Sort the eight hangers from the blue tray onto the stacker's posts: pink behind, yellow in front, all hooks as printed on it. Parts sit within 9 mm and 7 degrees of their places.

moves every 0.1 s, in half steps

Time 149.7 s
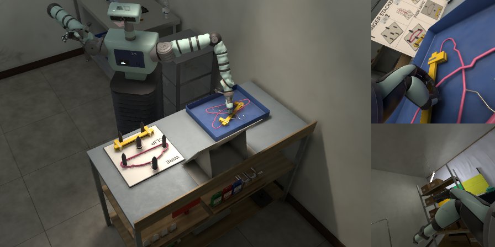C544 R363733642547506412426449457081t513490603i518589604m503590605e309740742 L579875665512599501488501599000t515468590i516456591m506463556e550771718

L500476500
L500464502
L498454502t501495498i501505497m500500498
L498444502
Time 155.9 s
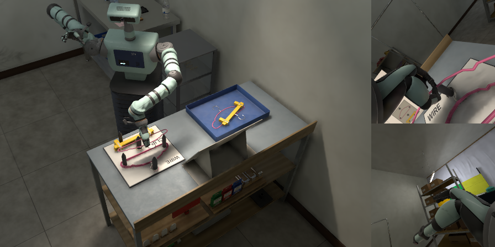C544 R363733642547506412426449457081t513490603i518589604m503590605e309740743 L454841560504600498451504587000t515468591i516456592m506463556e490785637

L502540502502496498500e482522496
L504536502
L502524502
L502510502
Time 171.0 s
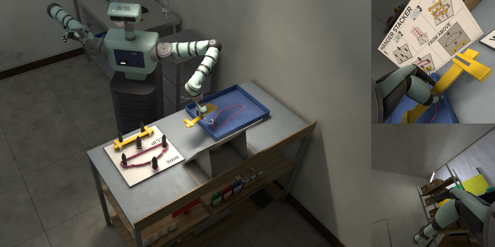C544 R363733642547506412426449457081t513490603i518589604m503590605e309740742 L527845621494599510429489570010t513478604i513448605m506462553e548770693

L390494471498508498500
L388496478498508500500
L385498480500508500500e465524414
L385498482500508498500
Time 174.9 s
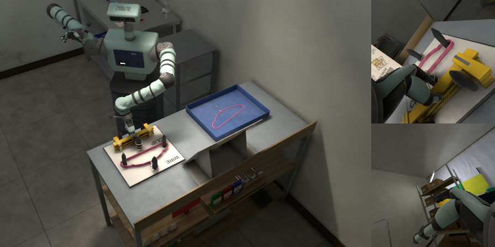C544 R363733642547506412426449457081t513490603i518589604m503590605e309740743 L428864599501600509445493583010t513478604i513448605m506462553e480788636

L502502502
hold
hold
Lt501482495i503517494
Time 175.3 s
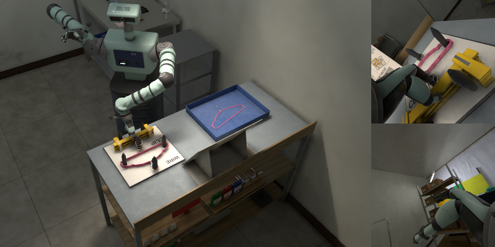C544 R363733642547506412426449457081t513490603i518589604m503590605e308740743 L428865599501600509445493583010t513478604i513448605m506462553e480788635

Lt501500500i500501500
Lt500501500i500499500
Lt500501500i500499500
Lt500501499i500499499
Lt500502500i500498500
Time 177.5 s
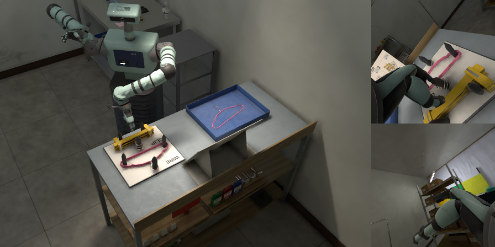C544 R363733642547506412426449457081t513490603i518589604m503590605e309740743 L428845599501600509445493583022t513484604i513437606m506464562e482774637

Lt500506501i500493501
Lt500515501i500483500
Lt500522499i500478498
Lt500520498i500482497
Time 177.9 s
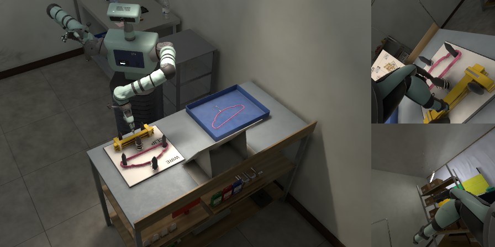C544 R363733642547506412426449457081t513490603i518589604m503590605e308740743 L428845599501600509445493583048t513501605i512418605m506464562e482774637

Lt500513498
hold
hold
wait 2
L513496507500492500500t500495501i500509499
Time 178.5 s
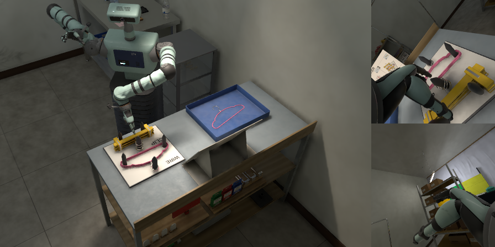C544 R363733642547506412426449457081t513490603i518589604m503590605e308740743 L428845599501600509445493583060t513510603i512411604m506464562e482774637

L528496517500480500500t500491500i500517490
L551498529498466500500t500489495i500517487
L570500539498452500500t500487488i501511489
L580500546500444500500t500489488i501510496
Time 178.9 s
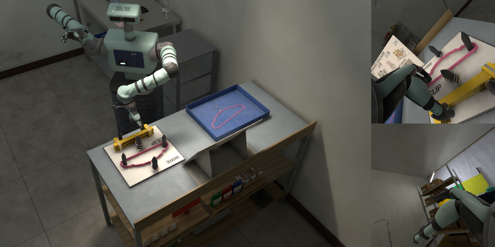C544 R362733642547506412426449457081t513490603i518589604m503590605e308740743 L438845604498600508426493567037t513497600i513431592m506464562e488773638

L585500549500440498500t500489491i501510499e551506509
L587500549500438498500t501489496i502512500e559506514
L587500549500438498500t501491498i501505500e560502518
L587500549500438498500t501490499i500505500e558506520
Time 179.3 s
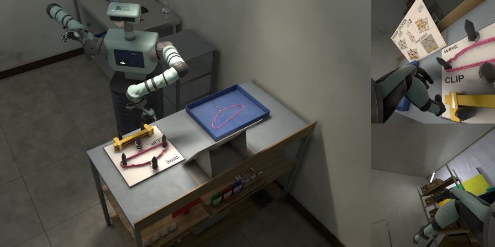C544 R363732642547505412426449457081t513490603i518589604m503590605e309740743 L457845614495600505404494527018t514484591i515443591m506464562e501773641

L587502549500438498500t501492500i500503500e562508524
L585500549500438496500t501494500e567508531
L585500549500438496500t500501499i501505498m500500499e567512535
L587500551500438498500t500503500i500501500m499500500
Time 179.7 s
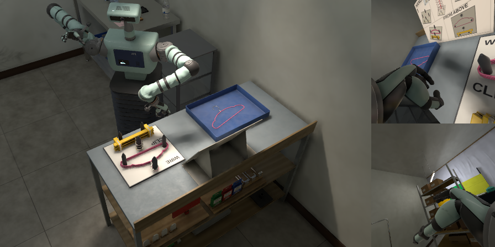C544 R363733642547506412426449457081t513490603i518589604m503590605e308740743 L476846624494600502402495481009t515476591i515447591m506464562e517775648

L585500551502440498500t500499500
L585500549502440496500t501494498i501505498m500500499
L585502549500438496500t500499500i500499501m500499500
L587502551500438498500t500499500i500498501
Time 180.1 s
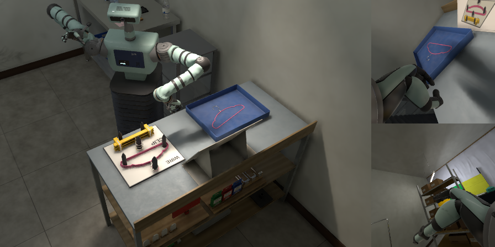C544 R363733642547506412426449457081t513490603i518589604m503590605e308740743 L495847635495600499421496439005t515474590i515450590m505464562e532777661

L587502551502440498500m500500501
L591508554502440498500
L595514556500440498500
L599516558502440496500
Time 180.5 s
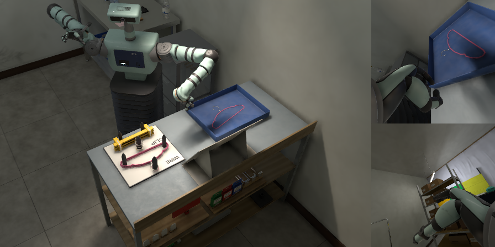C544 R363733642547506412426449457081t513490603i518589604m503590605e308740742 L516849646496600498457496410007t515475590i515446592m505464563e545776679

L603518559502440498500
L603518559500440498500
L601518559502440498500
L601518559502440498500
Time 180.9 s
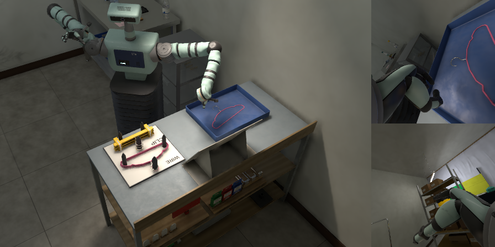C544 R363733642547506412426449457081t513490603i518589604m503590605e308740742 L539854658498600498503498400007t515475590i515446592m505464563e549772695

L601518559502440498500
L601518559502440498500
L597520556500444498500
L580528546500454498500
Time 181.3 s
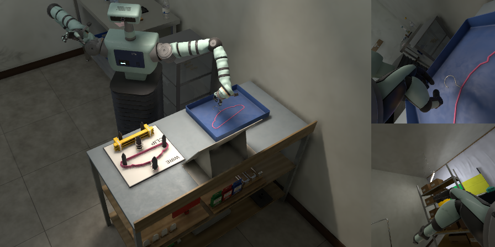C544 R363733642547506412426449457081t513490603i518589604m503590605e309740742 L562859670499600499547500412007t515475590i515446592m505464563e550770701

L557538536500466498500
L532546521500482498500
L511548509500494498500
L500538502
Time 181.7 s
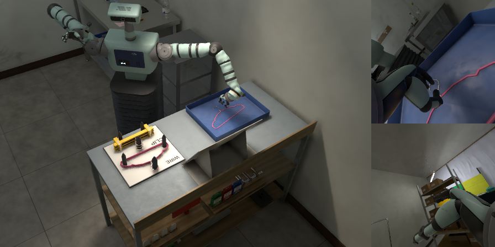C544 R363733642547506412426449457081t513490603i518589604m503590605e309740742 L571870675499600500562500421007t515475590i515446592m505464563e550776696

L498524502
L498508502
hold
hold
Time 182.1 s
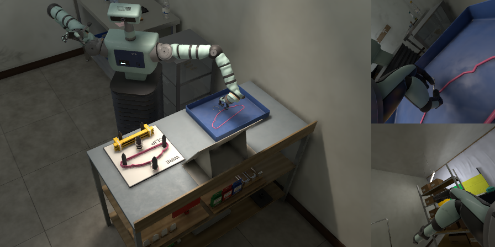C544 R363733642547506412426449457081t513490603i518589604m503590605e309740742 L571873675500600500561500421007t515475590i515446592m505464563e551778694

hold
L498498502
L496496502
hold
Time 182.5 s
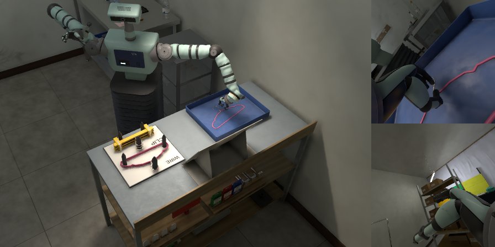C544 R363733642547506412426449457081t513490603i518589604m503590605e309740742 L570873675500600500561500421007t515475590i515446592m505464563e551778694

hold
L498496502
hold
L498498502
L498506504500498500500
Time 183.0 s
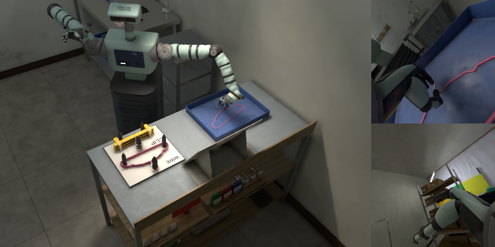C544 R363733642547506412426449457081t513490603i518589604m503590605e309740742 L570873675500600500561500421007t515475590i515446592m505464563e550778694

L498514504
L498522504
L496526504500500498500
L498520504
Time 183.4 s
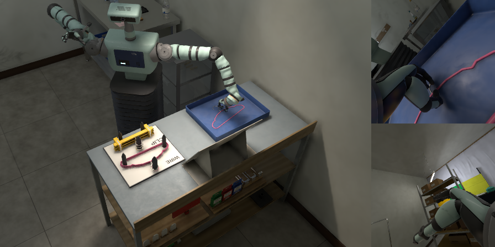C544 R363733642547506412426449457081t513490603i518589604m503590605e309740742 L570879675500600500562500422007t515475590i515446592m505464563e551781692

L498510502
L498502502
hold
Li499499501
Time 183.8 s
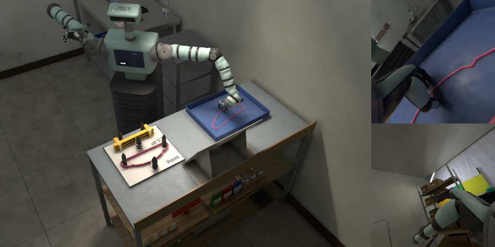C544 R363733642547506412426449457081t513490603i518589604m503590605e309740742 L570880676501600500562500422007t514475590i515447591m505464563e550782691

hold
Lt500498500i499502501
Lt500496500i500504501
hold
Li500504501
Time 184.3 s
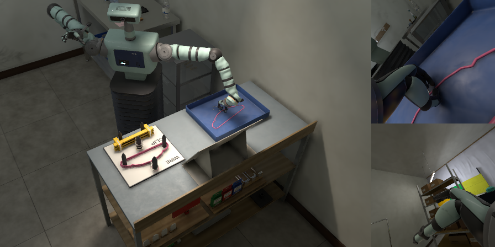C544 R363733642547506412426449457081t513490603i518589604m503590605e309740742 L570880676501600500562500422002t515471590i515450591m505464562e550782691

Lt500498501i500504501
Lt500498501i500504501
Lt500497500i500504501
Lt500496500i500504500
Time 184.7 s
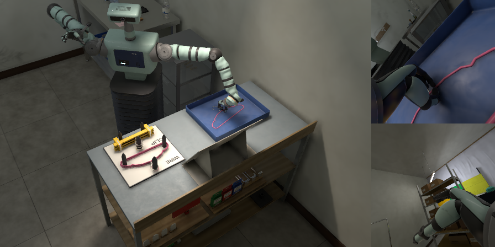C544 R363733642547506412426449457081t513490603i518589604m503590605e309740742 L570880676501600500562500422000t514469591i516455591m505464562e550782691

Lt500496500
Lt500499499i500501499
Lt501498498i501503498m500500498
Lm500500497
Lt501497499
Lt500497499m500500497
hold
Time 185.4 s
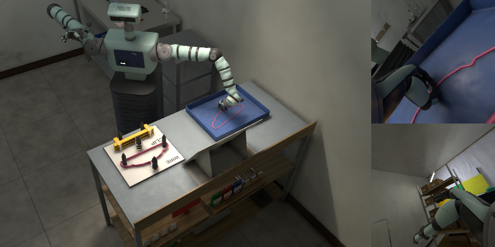C544 R363733642547506412426449457081t513490603i518589604m503590605e309740742 L570880676501600500562500422000t515469590i516455591m505464558e550782691

hold
Lm500499498
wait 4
L502496502
L502490502
L500480502
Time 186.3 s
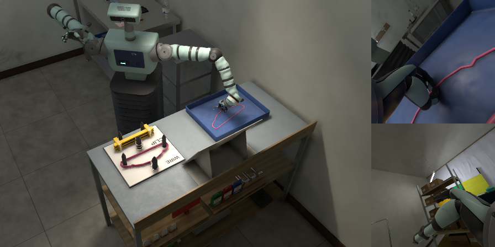C544 R363733642547506412426449457081t513490603i518589604m503590605e309740742 L570880676501600500562500422000t515469590i516455591m505463556e550782691

L498470502
L498460502t500495498i500504498m500500499
L498452504t501495497i501505498m500500498
L498444502t501494497i501505498m500500498
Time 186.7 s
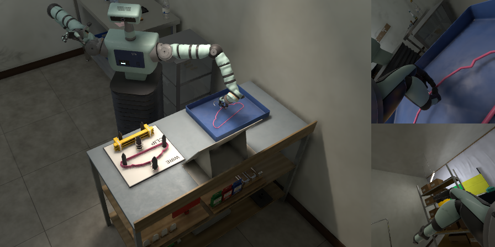C544 R363733642547506412426449457081t513490603i518589604m503590605e309740742 L570872676501600500562499422000t515468590i516456591m505463555e551777695

L498438500m500500498
L500438502
L500440502i500505497
L498454504
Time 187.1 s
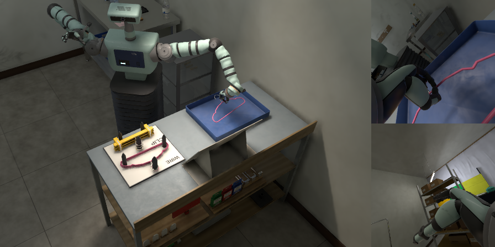C544 R363733642547506412426449457081t513490603i518589604m503590605e309740742 L570859675501600500562499422000t515468590i517456591m505463554e550770702

L498470502
L498484502
hold
hold
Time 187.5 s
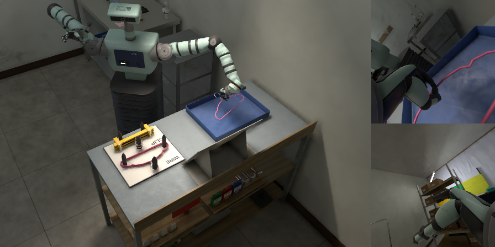C544 R363733642547506412426449457081t513490603i518589604m503590605e309740742 L570856676501600500562499422000t515468590i516456591m505463553e550769703

hold
hold
hold
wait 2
L492494497500506500500
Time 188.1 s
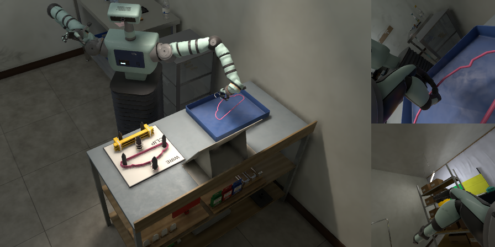C544 R363733642547506412426449457081t513490603i518589604m503590605e309740742 L570856676501600500562500422000t515468590i516456591m505463553e550769703

L485490490500512500500
L478486480500522500500
L469484469500534500500
L458480461500542498500
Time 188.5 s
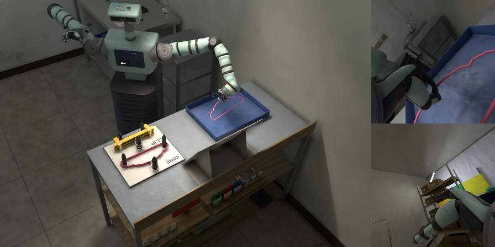C544 R363733642547506412426449457081t513490603i518589604m503590605e309740742 L565854671500600500548500412000t515468590i516456591m505463553e549768702

L452476455498548498500
L449476451498552500500
L449478451500552500500
L451476453500552500500
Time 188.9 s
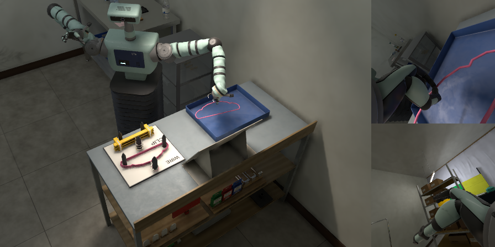C544 R363733642547506412426449457081t513490603i518589604m503590605e309740742 L555849660501600499511499401000t515468590i516456591m505463553e549769699

L449476453500552500500
L449478451498552500500
L449478451498552500500
L451476453500552500500e492506461
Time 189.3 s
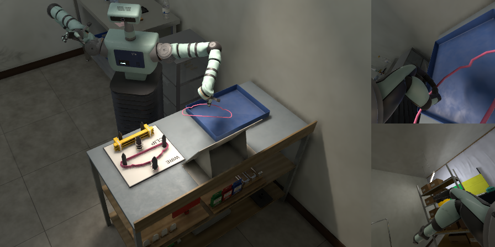C544 R363733642547506412426449457081t513490603i518589604m503590605e309740742 L543845649501600498470498405000t515468590i516456591m505463553e549772692

L451476451498552500500
L449476451498552500500
L449480453500552500500
L451478451498552500500
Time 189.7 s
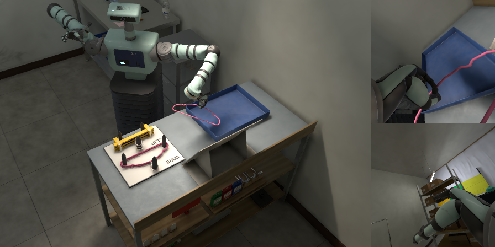C544 R363733642547506412426449457081t513490603i518589604m503590605e309740742 L532840638500600498435498424000t515468590i516456591m505463553e546773683

L449480449498554500500
L447484446498554500500
L443488446498552500500
L441492444498552500500
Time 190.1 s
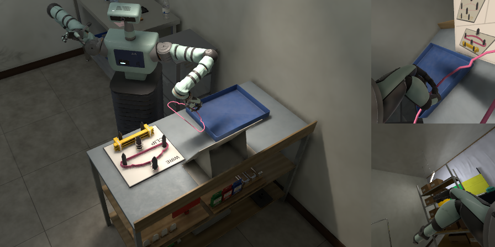C544 R363733642547506412426449457081t513490603i518589604m503590605e309740742 L520837625499600497410498456000t515468590i516456591m505463553e541774673

L440494440498552502500
L440496438498552502500
L440498438498552502500
L440498438496552502500
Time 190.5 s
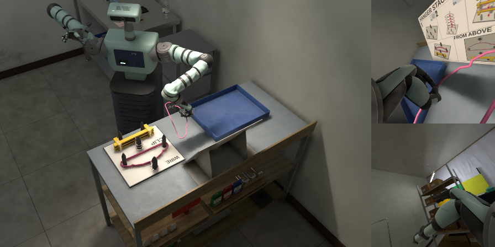C544 R363733642547506412426449457081t513490603i518589604m503590605e309740743 L507837611498600497400497495000t515468590i516456591m505463553e534775663

L440498440498554502500
L440498440498554502500
L438498437498552502500
L438498437498552504500
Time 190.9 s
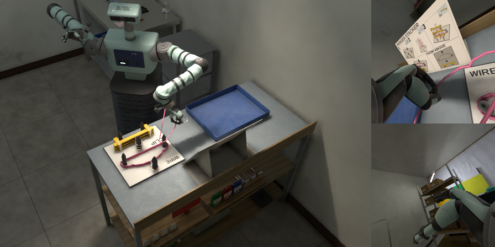C544 R363733642547506412426449457081t513490603i518589604m503590605e309740743 L493837597496600498407497535000t515468590i516456591m505463553e527777655

L440498438498554504500
L442498438498554502500
L440500438498552504500
L440498438498550504500
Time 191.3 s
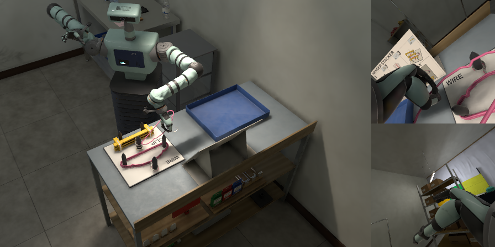C544 R363733642547506412426449457081t513490603i518589604m503590605e309740743 L479837583494600500429496570000t515468590i516456591m505463553e520780649

L442498440498548504500
L444498442498542504500
L447500444498534504500
L451500447498522502500
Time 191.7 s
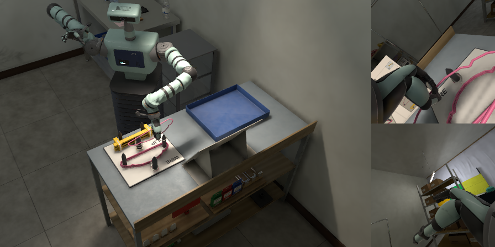C544 R363733642547506412426449457081t513490603i518589604m503590605e309740743 L465838570494600502455495589000t515468590i516456591m505463553e510784643

L455500451498510502500
L460498460498504502500
L469498469
L480498478
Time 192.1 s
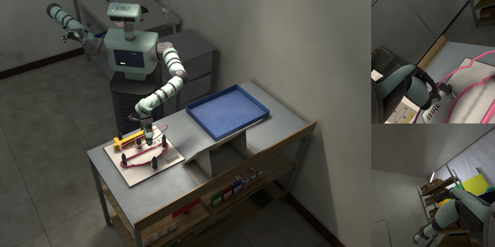C544 R363733642547506412426449457081t513490603i518589604m503590605e309740743 L456838561494600503460495591000t515468590i516456591m505463553e498786639

L489498487
L496498496
hold
hold
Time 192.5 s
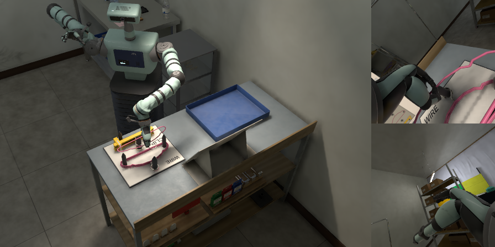C544 R363733642547506412426449457081t513490603i518589604m503590605e309740743 L454838559493600502459495591000t515468590i516456591m505463553e495787638

hold
hold
L502498502
L504498502
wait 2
L502496502
hold
L502502502500502500500
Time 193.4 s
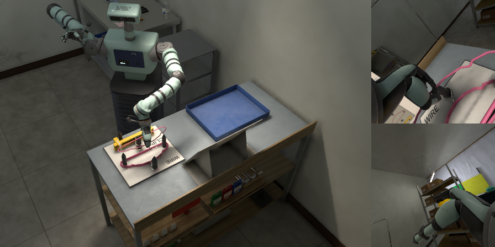C544 R363733642547506412426449457081t513490603i518589604m503590605e309740743 L455838558493600502459495591000t515468590i516456591m505463553e495787638

L500514502500506502500
L500530502500506502500
L502544502500506502500
L502554502
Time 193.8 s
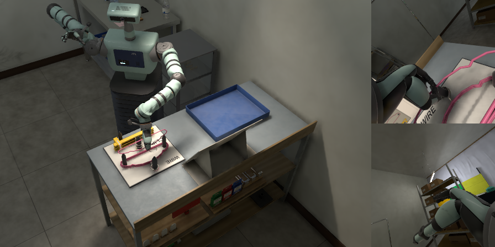C544 R363733642547506412426449457081t513490603i518589604m503590605e309740743 L455845558492600503463495593000t515468590i516456591m505463553e496791638

L502554500
L502556498
L504558498
L502558498498500498500
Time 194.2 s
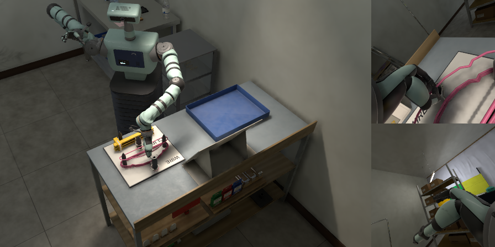C544 R363733642547506412426449457081t513490603i518589604m503590605e309740743 L455859558492600503464495593000t515468590i516456591m505463553e494798638

L502554502496500498500
L500548504492500495500
L499536506487500493500
L499526506485500490500
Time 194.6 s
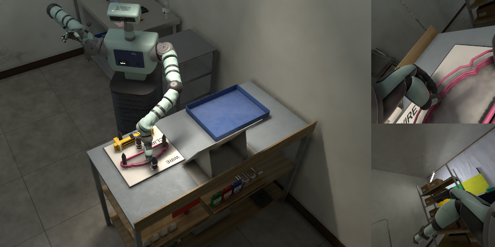C544 R363733642547506412426449457081t513490603i518589604m503590605e309740743 L455870558496600497464501593000t515468590i516456591m505463553e492804638

L499518506489500493500e494504499
L502512504492500495500e494498497
L502502502
Lt500495498i502506496m500499499
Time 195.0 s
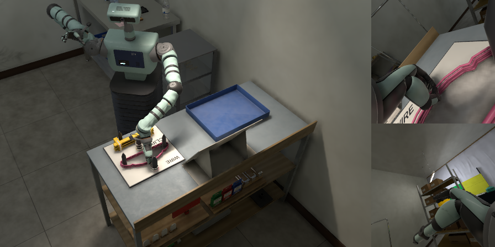C544 R363733642547506412426449457081t513490603i518589604m503590605e308740743 L455873558500600491464508593000t515468590i516456591m505463553e492805638

hold
hold
Lt499497499i498504498
Lt499500500i498501499m500501501
